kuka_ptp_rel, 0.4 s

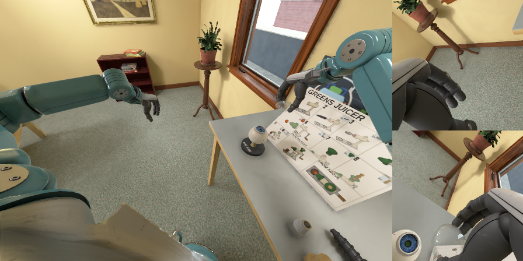R joints 84 8 -43 63 50 -85 7, 640 -61 282, 0 0 -100, 85 52 0, 48, tips 15 14 124, 21 78 125, 4 77 125. L joints 61 87 -58 117 60 -62 48, 460 431 172, 0 1 -100, -98 -19 0, 32, tips 15 -23 125, 21 -70 125, 4 -70 125. Torso joints 344. Base. Camera 128 38 544, 63 33 -70, 46 -89 0

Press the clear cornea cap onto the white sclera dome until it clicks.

R: PTP_REL {A1 -7.06, A2 -3.63, A3 -3.42, A4 -2.38, A5 -6.21, A6 8.13, A7 3.53}
R: GRIP(33.7)
L: PTP_REL {A1 0.00, A2 0.02, A3 0.01, A4 0.07, A5 -0.02, A6 -0.03, A7 0.05}
